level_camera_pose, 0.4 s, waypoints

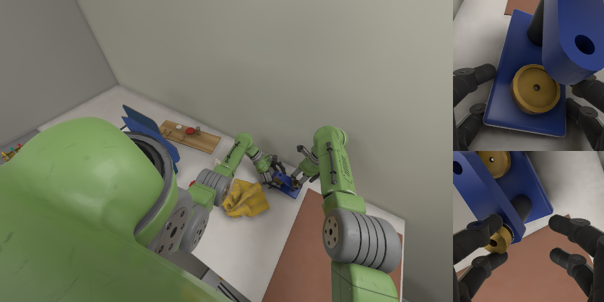R 322 669 377, -1 100 0, 89 1 46, 43, tips 21 -31 146, 18 27 147, -18 30 146, -18 -30 146. L 248 759 431, 68 62 -38, -48 -1 -88, 61, tips 18 38 147, 18 -39 146, -18 -29 144, -18 44 147. Base. Head 39 51. Camera 1646, 0 78 62, 100 0 0
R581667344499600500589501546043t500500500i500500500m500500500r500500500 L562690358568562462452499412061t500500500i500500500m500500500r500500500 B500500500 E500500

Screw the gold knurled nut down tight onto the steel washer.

R580669345500600500589500546000t498530490i500466486m500464487r500537486 L562690359569562463453500412059i500501500m500523494r500456488
